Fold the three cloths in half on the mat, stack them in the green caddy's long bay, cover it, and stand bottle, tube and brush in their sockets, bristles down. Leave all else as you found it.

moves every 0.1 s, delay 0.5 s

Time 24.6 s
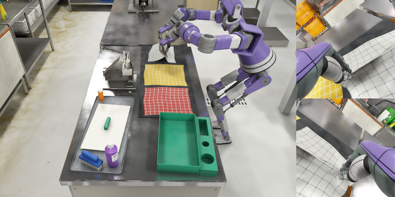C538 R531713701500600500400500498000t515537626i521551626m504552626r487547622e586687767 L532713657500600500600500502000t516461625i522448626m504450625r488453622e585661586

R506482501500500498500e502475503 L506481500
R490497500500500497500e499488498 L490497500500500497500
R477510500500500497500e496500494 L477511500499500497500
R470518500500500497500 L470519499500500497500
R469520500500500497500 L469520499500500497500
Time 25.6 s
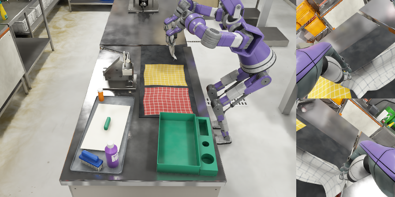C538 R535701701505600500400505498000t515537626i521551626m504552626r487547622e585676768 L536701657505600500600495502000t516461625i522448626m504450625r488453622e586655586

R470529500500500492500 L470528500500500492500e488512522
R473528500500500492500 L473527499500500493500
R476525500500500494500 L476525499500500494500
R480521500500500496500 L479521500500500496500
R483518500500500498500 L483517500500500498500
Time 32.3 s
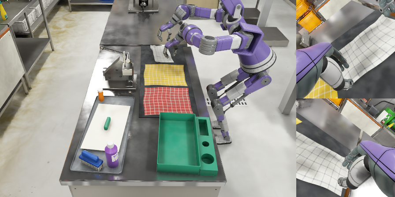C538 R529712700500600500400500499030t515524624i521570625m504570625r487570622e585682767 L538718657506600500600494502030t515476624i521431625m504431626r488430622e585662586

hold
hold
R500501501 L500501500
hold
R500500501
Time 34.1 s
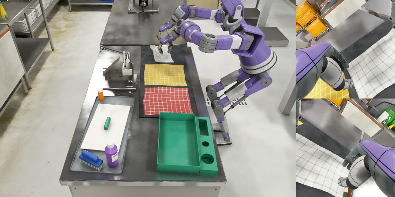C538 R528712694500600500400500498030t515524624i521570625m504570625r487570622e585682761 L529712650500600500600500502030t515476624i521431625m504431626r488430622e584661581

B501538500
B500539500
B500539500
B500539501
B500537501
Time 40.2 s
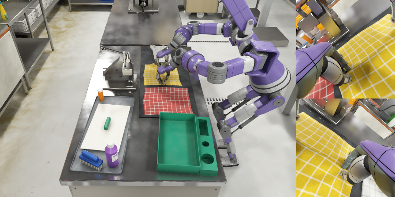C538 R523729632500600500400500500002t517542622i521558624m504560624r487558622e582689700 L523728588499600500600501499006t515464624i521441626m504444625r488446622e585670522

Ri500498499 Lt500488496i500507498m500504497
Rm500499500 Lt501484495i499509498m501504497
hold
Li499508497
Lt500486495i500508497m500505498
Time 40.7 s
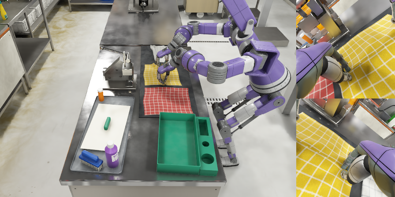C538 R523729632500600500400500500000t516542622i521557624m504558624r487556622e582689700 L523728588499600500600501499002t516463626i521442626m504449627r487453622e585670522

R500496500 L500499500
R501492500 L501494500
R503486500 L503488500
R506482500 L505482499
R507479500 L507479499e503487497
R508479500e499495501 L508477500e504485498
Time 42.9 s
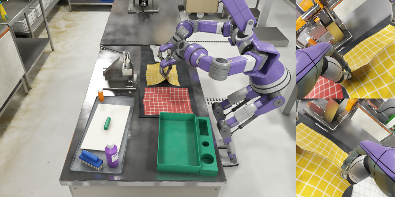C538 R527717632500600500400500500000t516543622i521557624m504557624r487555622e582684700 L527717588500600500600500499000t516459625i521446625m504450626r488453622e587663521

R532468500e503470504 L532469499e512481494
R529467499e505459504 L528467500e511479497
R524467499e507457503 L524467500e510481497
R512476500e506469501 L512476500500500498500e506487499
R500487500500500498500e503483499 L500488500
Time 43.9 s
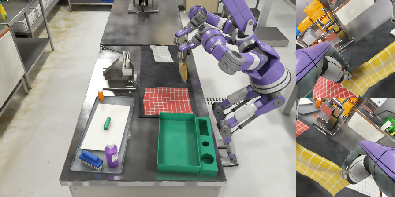C538 R552690632500600500400500500000t516543622i521557624m504557624r487555622e585661705 L551690588500600500600500499000t516459625i521446625m504450626r488453622e596649515

R468521500500500496500 L468522501500500497500
R468522501500500496500 L468522501500500496500
R468523500500500495500 L467523501500500495500
R468525501500500495500 L468525500500500494500
R469526500499500494500 L469526500500500494500e487511518
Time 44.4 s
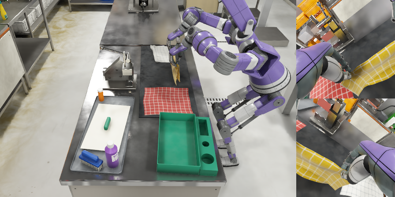C538 R538699632507600500400507500000t516543622i521557624m504557624r487555622e583666702 L537698588507600500600493499000t516459625i521446625m504450626r488453622e591654519

R471527500499500493500 L471527500500500493500e486512521
R473528501500500493500 L473527501500500493500e486512522
R476525501500500494500 L477525501500499494500
R480522500500500496500 L480522500500499496500
R483519500500500498500 L483520500500500498500
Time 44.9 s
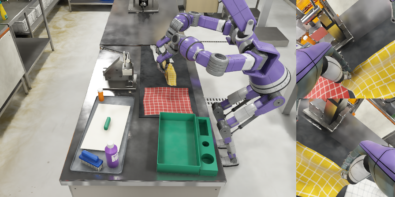C538 R521711632517599500401517500000t516543622i521557624m504557624r487555622e578672695 L521711588517599500599483499000t516459625i521446625m504450626r488453622e583661527

R486517500500500499500 L486516501500500499500
R491511500 L491510501
L496504500500500500500
hold
hold
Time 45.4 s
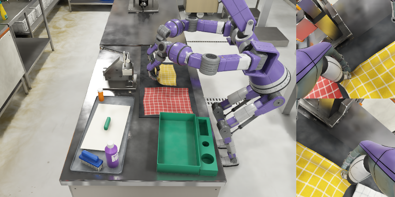C538 R510723632527596500404527500000t516543622i521557624m504557624r487555622e574677685 L510723588527596500596473500000t516459625i521446625m504450626r488453622e577668538

hold
R499499500 Lt500488496
Rt499497501i500502501m500503501r500504500 L499499500t500495498i499500499m500497499r499494500
R499498500t499488502i500508501m500508501r500509500 L498498500t499508500i500491500m500487500r500487500
R498498500t499483503i500512501m500511501r500513500 L498498500t499516500i500486500m500482500r499477502
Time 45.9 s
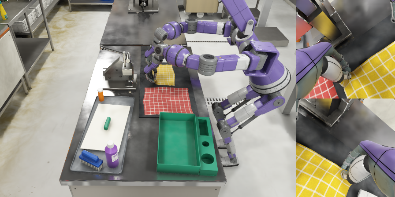C538 R508726632527596500404527500000t516543622i521557624m504557624r487555622e574678683 L507726588528596500596472500000t516459625i521446625m504450626r488453622e576670540

R498494500500500501500t499485502r500511500 L499494500500500501500t499517500i500487500r500484500
R500489500500500503500m500505500 L501489500500500503500i500493500r501491499
R509486500500500506500t500497500 L509486500500500506500t500504500
R520488500500500508500 L520488500500500508500m500499500
R534494500500500510500 L534494499500500510500
R543501499500500510500 L543501499500500510500e519494463
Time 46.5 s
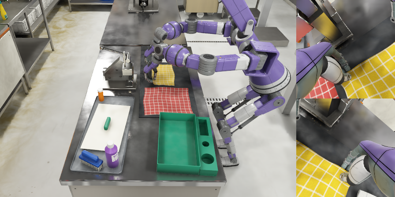C538 R507725632527596500404527500022t515530624i521566625m504566625r487566622e574677682 L507725588528596500596472500019t515469624i521435625m504435625r487435623e576669540

R537511499500500507500 L537510499501500508500e514498475
R525517500500500504500 L525516500501500504500
R513519500 L513520500500500501500
R507517500500500500500 L507517500
R508511500 L508510500
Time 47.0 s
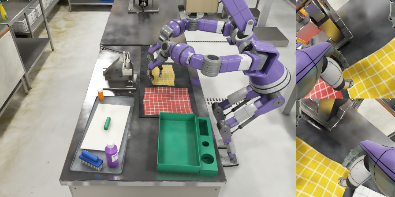C538 R516720632514599500401514500030t515525624i521569625m504569625r487570622e579677696 L516720588514599500599486500030t515476624i521431625m504431625r488430622e582666527

R512504500 L512504500
R515501500 L515501500
R515501499 L515501499
R515501499 L515501499
R514501500 L515501500
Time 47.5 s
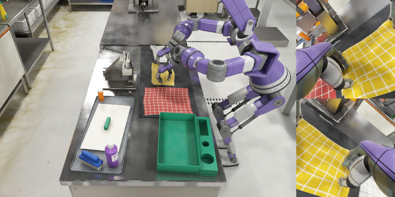C538 R526728632508600500400508500030t515525624i521569625m504570625r487570622e581681700 L526728588508600500600492500030t515476624i521431625m504431625r488430622e585668522

R514501500 L515501500
R514500500m500499500 L514500500
R513496500 L512495500e503493497
R510489499 L509488500m500501500
R506478499500501500500 L505477499500501500500
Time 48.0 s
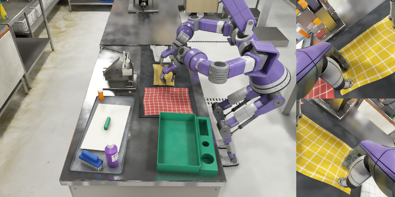C538 R534728632508600500400508500030t515525624i521570625m504570625r487570622e583681703 L534728588508600500600492500030t515476624i521431625m504430625r488430622e587668519

R502470497500502501500 L499469496500502501500
R496466488500506505500 L486467489500506505500
R492470481501510507500 L477471483501510507500
R494482484501508505500 L481482485501508506500
R497492493
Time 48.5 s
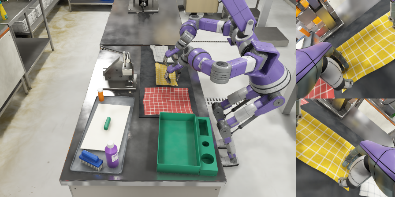C538 R540725632508600500400508500030t515525624i521569625m504569625r487570622e584679704 L539725588508600500600492500030t515476624i521431625m504431625r488430622e589665517

R500499500500501501500
R500500501
hold
hold
hold
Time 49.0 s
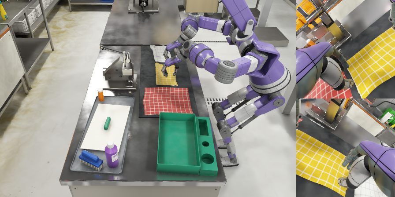C538 R538712626500600500401500511030t515525624i521569625m504569625r487570622e579673697 L532712582500600500599500489030t515476624i521431625m504431625r488430622e594663512

B500501501
B500505502
B501511505
B501518508
B501524510
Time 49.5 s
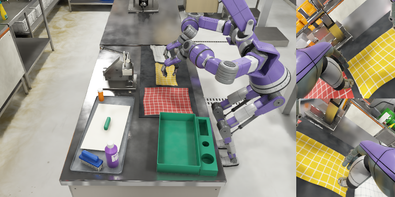C538 R538712626500600500401500512030t515525624i521569625m504569625r487570622e579673697 L532712582500600500599500489030t515476624i521431625m504431625r488430622e594663513

B501528512
B501532514
B501535515
B502537516
B502538517
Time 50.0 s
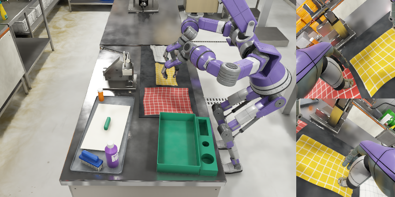C538 R537712615500600500400500509030t515525624i521569625m504569625r487570622e577673688 L533712571500600500600500491030t515476624i521431625m504431625r488430622e595663504

B502537516
B501535515
B501532514
B501528513
B501524511
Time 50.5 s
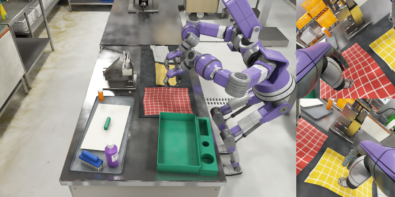C538 R537712591500600500400500504030t515525624i521569625m504569625r487570622e573673665 L535712547500600500600500496030t515476624i521431625m504431625r488430622e601663482

B501518508
B501512505
B500506502
hold
hold
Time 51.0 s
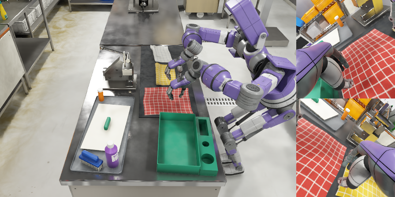C538 R538712569500600500400500499030t515525624i521569625m504569625r487570622e570673644 L538712525500600500600500501030t515476624i521431625m504431625r488430622e607663463

hold
hold
R492517500500499504500 L492517500500500504500
R484532500500499507500 L485533500500499507500
R483538500500499507500 L485539500500499507500
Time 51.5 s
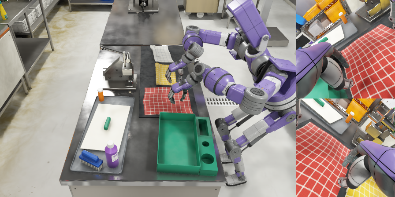C538 R538712564500600500400500498030t515525624i521569625m504569625r487570622e570673640 L539712520500600500600500502030t515476624i521431625m504431625r488430622e609663459

R487533500500500505500 L488533500500500505500
R493523501500500503500 L494523500500500503500
R496514500 L496514500e498505501
R494507500 L494506500e496500504
R491504500 L491503500
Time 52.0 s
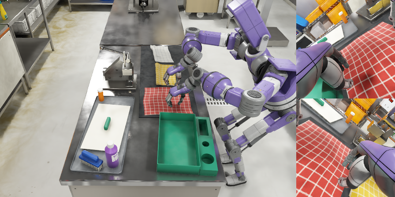C538 R533722564493600500400493497030t515525624i521569625m504569625r487570622e570678640 L534722520493600500600507503030t515476624i521431625m504431625r488430622e607669460

R488504500 L488504499
R487504501 L487504499t501496499
R486505501t501509499 L487504499t501492499
R487505501500500500500t501511499 L487504499500500500500t501490499
R489504500500500496500t502514499 L489503499500500496500t501490499
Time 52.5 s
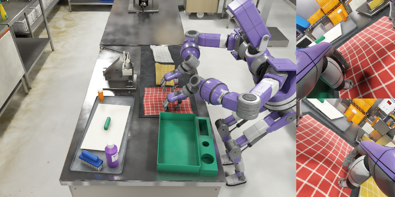C538 R530728564490600500401490497034t514520625i521569625m504569625r487570622e570682640 L531728520490600500599510503033t514479625i521431625m504431625r488430622e605672461

R491503500500500493500t502515498 L492503499500500492500t501489499
R494502500500500494500t501513498 L495502500500500493500t501491499
Rt501510498
Rt500501500 Lm500499500
Rt499495501 L500500500
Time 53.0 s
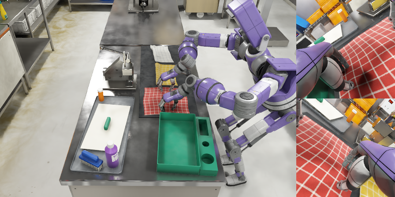C538 R525728564494600500400494497035t515519625i521569625m504569625r487570622e570681639 L526728520493600500600507503032t515478625i521431625m504431625r488430622e602672464

Rt499493501 Lt500502500
Lt499505500
hold
hold
hold
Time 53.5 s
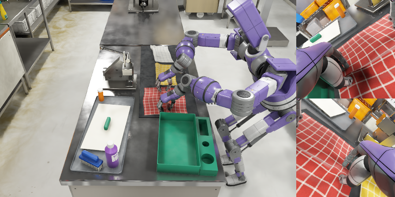C538 R523729564499600500400499497025t516529624i521569625m504569625r487570622e570681638 L525729520499600500600501503024t516470624i521431625m504431625r488430622e601671465

Rt500503500i500498500m500497500r500496500 Lt500498500i500502500m500503500r500503500
Rt500504500i500496500m500496500r500494500 Lt500497500i500504500m500505500r500505500
Rt500504500m500496500r500494500 Li500504500r500505500
Rt500504500i500496500m500496500r500494500 Lt500497501i500504500m500505500r500505500
Rt500504500i500496500m500496500r500494500 Li500504500m500505500r500505500
Ri500496500m500495500r500494499 Lt500497500i500504500m500505500r500505500
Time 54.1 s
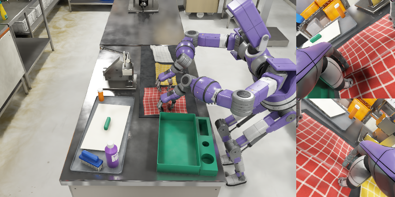C538 R523729564499600500400499497029t515525624i521569625m504569625r487570622e570681638 L525729520499600500600501503029t515475624i521431625m504431625r488430622e601671465

Rt500504500i500496500m500495500r500494499 Lt500494500i500504500m500505500r500505500
Rt500504500i500496500m500495500r500494500 Li500504500m500505500r500505500
Rt500504500i500496500m500495500 Lt500495500i500504500m500505500r500505500
Rt500505500i500495500m500495500r500495500 Lt500494500i500505500m500505500r500505500
Rt500505500i500495500m500495500r500494500 Lt500494500i500505500m500505500r500505500
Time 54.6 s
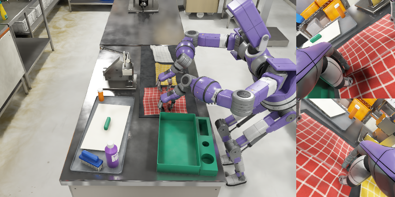C538 R524729564499600500400499497017t515530624i521563625m504562625r487560622e570681638 L525729520499600500600501503018t515471625i521437625m504439625r488439622e601671465

Rt500506499i500495500m500494499 Lt500494500i500505500m500505500r500505500
Rt500507499i500495500m500493499r500497500 Lt500493500i500505500m500506500r500505500
Rt500507499i500495500m500493499 Lt500492499i500506499m500505499r500504500
Rt500502500i500495499m500497499 Lt500496498i500507498
Rt500505499i500497499m500496498 Lt500492497i499505498
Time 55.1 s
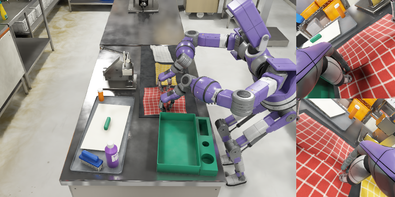C538 R523728564499600500400499497006t515534625i521556625m504556626r487550622e570681638 L525729520499600500600501503003t515463625i521444625m504447626r488447622e601671465

Rt500510497i499495498m501494497 Lt501487496i499506498m501504498
Rt501515496i499493498m501493497 Lt501482495i499507498m501505498
Rt501516495i499492497m501492497 Lt501482494i499508497
hold
Li499508497
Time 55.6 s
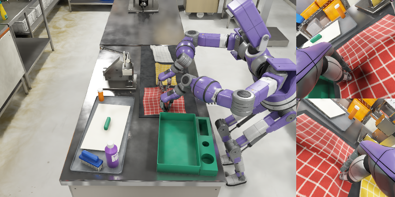C538 R523728564499600499400499497001t515536625i521551626m504553627r487547622e570681638 L525728520499600500600501503000t515463626i522448626m503451626r488453622e601671465

hold
hold
R501498501 L500497500
R502493501501500499500 L502492500500500499500
R504487501 L504486500
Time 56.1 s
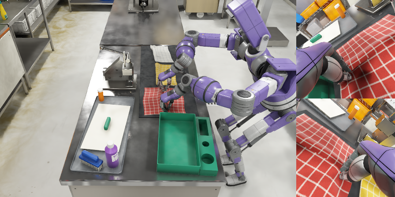C538 R523728564499600499400499497000t516537625i521551626m504553627r487547622e570681638 L525728520499600500600501503000t515462626i521448626m504450627r488453622e601671465

R506483500500500499500 L505482500e503489498
R507479500 L507478499e504486497
R507479500 L507479500
R505485500 L505486500
hold
hold
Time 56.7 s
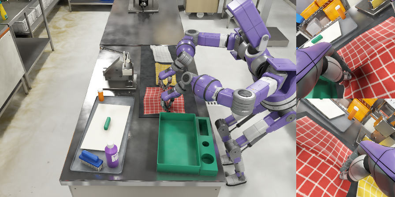C538 R525723564500600500400500497000t516537625i521551626m504552627r487547622e570678638 L526723520500600500600500503000t516461625i521447626m504451626r488453622e602668465

hold
hold
R514488500 L515487500
R529475501 L529475500
R538467501 L538467500
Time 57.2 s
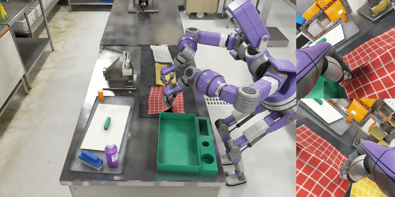C538 R527717564500600500400500497000t516537625i521551626m504552627r487547622e569676639 L528717520500600500600500503000t516461625i521447626m504451626r488453622e603665464

R537469501 L537468501e517483490
R534468500 L534467500e518482490
R532466500e503471499 L531466500e517482492
R529465500e506463498 L529466500
R523467501e510458500 L523466500
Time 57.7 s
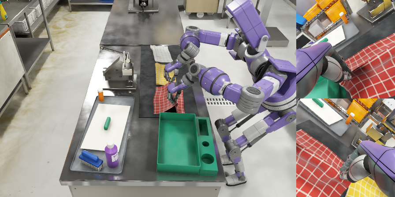C538 R538708564499600500400499497000t516537625i521551626m504552627r487547622e570672640 L540708520499600500600501503000t516461625i521447626m504451626r488453622e608662460

R505482500501500498500e506476501 L505481500500500498500
R485501500500500497500e501497499 L486501500500500497500
R472514500500500496500 L472514500500500496500
R469519500500500497500 L468519500500500497500
R469520499500500497500 L468519500500500497500
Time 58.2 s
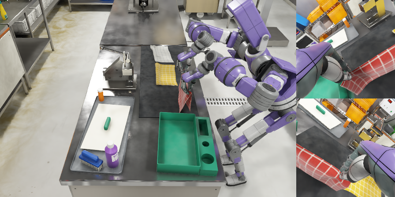C538 R552692565499600500400499497000t516537625i521551626m504552627r487547622e573656641 L553692521499600500600501503000t516461625i521447626m504451626r488453622e616653456

R468521499500500497500 L468521499500500497500
R466522500500500496500 L467523499500500496500
R464525500500500495500 L465525499500500495500
R465526500500500494500 L465525500500500494500e478509521
R466526499500500494500 L466526500500500494500e478509523
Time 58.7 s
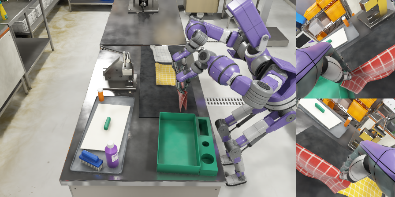C538 R540697564505600500400505497000t516537625i521551626m504552627r487547622e572659640 L541697521505600500600495503000t516461625i521447626m504451626r488453622e609656461

R468528500500500493500 L468527499500500493500e478511525
R470530499500500492500 L470530499500500492500
R474528499500500493500 L474528500500500494500
R477525500500500495500 L477525500500500496500
R481522500500500497500 L481521500500500497500
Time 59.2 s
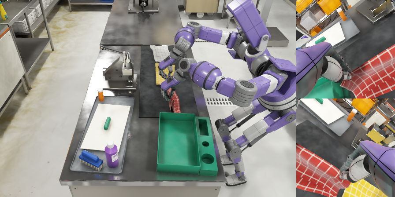C538 R523710564516599501401516497000t516537625i521551626m504552627r487547622e569666634 L524710520516599501599484503000t516461625i521447626m504451626r488453622e598661471

R484518500 L484517500500500498500
R490511500500500500500 L491511500
R496504500 L496504500
hold
hold
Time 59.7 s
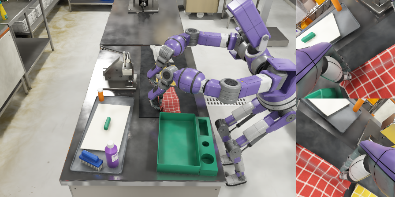C538 R510724564528596501404528497000t516537625i521551626m504551627r487547622e566673625 L511724520528596501596472502000t516461625i521447626m504451626r488453622e588669484

hold
R499500500 Lt501485495
Rt500508497i499499499m500500498r500506500 L499499500t500492497i500502498m500498498r499494500
R498499500t499496499i500510501m500510499r500510500 L498498500t500505499i500491500m500489499r499487500
R498498500t499489499i500516501m500515499r499518500 L498497500t499513499i500485500m500486500r500482501
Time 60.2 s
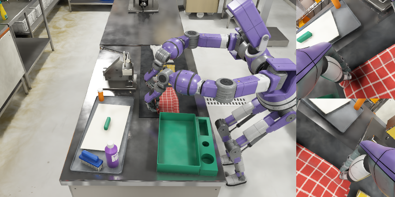C538 R508726564527596501404527497000t516537625i521551626m504551627r487547622e566674623 L509726520528596501596472503000t516461625i521447626m504451626r488453622e587671486

R498493500499500501500t499487500i500515499m500513499r501513500 L498493500500500502500t499516500i500486500m500486500r501489500
R501488500499500504500m500508500r501509500 L501488500500500504500t500510500i500492499m500491500r500491499
R513486501500500507500t500497500i500503499m500503500r501505500 L513487500499500507500i500498499
R527489500500500509500 L527489500499500509500e520488465
R540496501500500511500 L540496500500500511500e528491456
R544504501500500510500 L545504500501500510500e529497460
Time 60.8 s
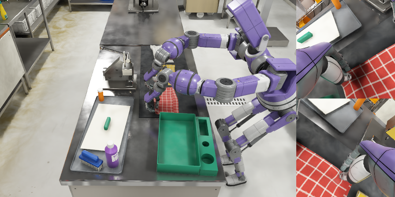C538 R507725563527596501404527497016t515531624i521563627m504563626r487561622e566674622 L508725520527596501596473503015t515468624i521436626m504439626r487438622e587670487

R534512501500500506500 L535513501501500506500
R519516500500500503500 L519517501500500503500
R510520500 L510520501
R507514500 L508513500
R511507500 L511507500
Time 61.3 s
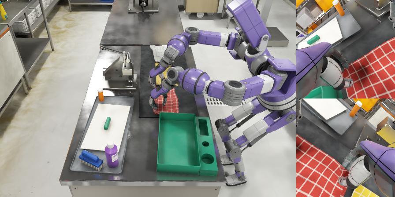C538 R519721564512599501401512497027t515526624i521568625m504568625r488569622e569672635 L520721520512599500599488503027t515475624i521432625m504432625r487432621e598666470

R514502500 L513502500
R515502500 L515501500
R515501501 L516501500
R515500501 L516501500
R514496500 L516501500e506497495
